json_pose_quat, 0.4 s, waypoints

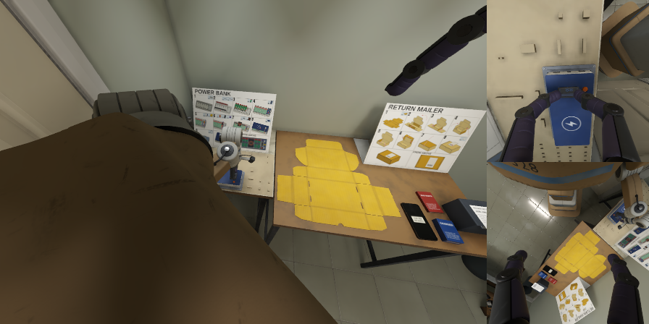R 278 58 600, 0 0 -100, 0 100 0, 126, tips 0 -74 146, 0 74 147. L 223 445 54, 0 0 -100, -63 -78 0, 19, tips 0 17 146, 0 -18 147. Base. Head 60 52. Camera 51 67 683, 30 53 -79, 87 -50 0
{"right": {"position": [0.278, 0.058, 0.600], "rotation": [0.000, 0.000, 1.000, 0.000], "gripper": 0.126, "thumb": [0.000, -0.074, 0.146], "index": [0.000, 0.074, 0.147]}, "left": {"position": [0.223, 0.445, 0.054], "rotation": [0.001, -0.943, 0.332, 0.001], "gripper": 0.019, "thumb": [0.000, 0.017, 0.146], "index": [0.000, -0.018, 0.147]}, "base": [0.000, 0.000, 0.000], "head": [1.047, 0.916]}

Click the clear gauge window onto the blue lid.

{"right": {"position": [0.279, 0.058, 0.600]}, "left": {"position": [0.222, 0.445, 0.048], "rotation": [0.001, -0.943, 0.331, 0.000], "gripper": 0.004, "thumb": [0.000, 0.016, 0.146], "index": [0.000, -0.016, 0.146]}}
